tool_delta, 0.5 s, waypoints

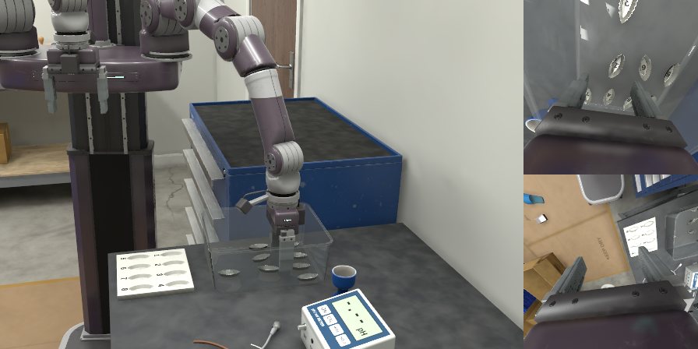R -381 309 1215, 0 100 0, 100 0 8, 94. L 50 616 1140, 0 100 0, -19 0 98, 76. Camera 658, 0 35 94, 100 -1 0

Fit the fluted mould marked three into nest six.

R500500500500500500500 L555500501500500506472
